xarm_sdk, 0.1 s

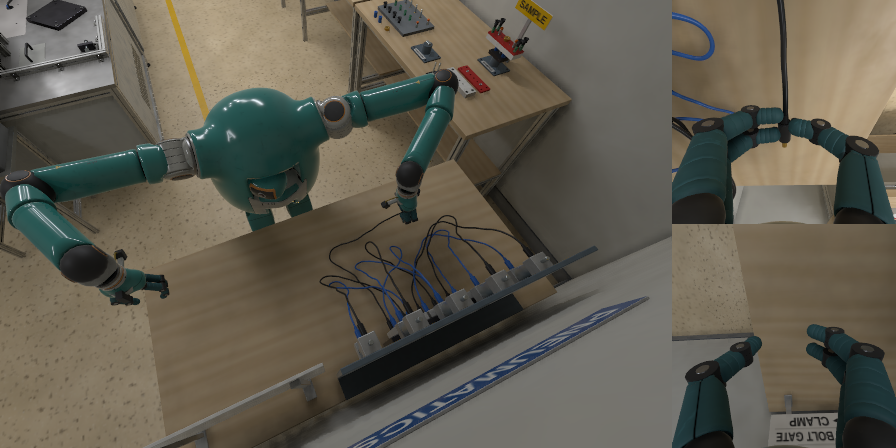R 345 -420 176, 1 0 -100, 0 100 0, 50, tips 0 -34 146, 12 33 147, -12 33 147. L 344 372 78, 2 16 -99, -100 10 0, 6, tips 0 13 129, 12 -9 130, -12 -11 131. Base. Camera 722 -65 974, -42 20 -88, 40 92 2
right.set_servo_cartesian([344.7, -420.5, 176.5, -179.8, 0.4, 180.0])
right.set_gripper_position(335)
right.move_thumb(0.0, -33.8, 145.6)
right.move_index(11.5, 33.1, 146.6)
right.move_middle(-11.5, 33.1, 146.6)
left.set_servo_cartesian([344.3, 371.7, 77.9, 180.0, 9.4, -95.5])
left.set_gripper_position(38)
left.move_thumb(0.0, 13.0, 129.2)
left.move_index(11.5, -8.8, 130.2)
left.move_middle(-11.5, -10.7, 130.5)
base.move(0.0, 0.0, 0.0)

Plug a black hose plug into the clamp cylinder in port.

right.set_servo_cartesian([345.0, -420.6, 176.0, -179.8, 0.4, 180.0])
right.set_gripper_position(340)
right.move_thumb(0.0, -34.1, 145.6)
right.move_index(11.5, 33.4, 146.7)
right.move_middle(-11.5, 33.4, 146.7)
left.set_servo_cartesian([355.4, 345.5, 130.9, 180.0, 9.4, -106.5])
left.set_gripper_position(0)
left.move_thumb(0.0, -1.0, 119.9)
left.move_index(11.5, 1.2, 124.3)
left.move_middle(-11.5, 2.2, 123.4)
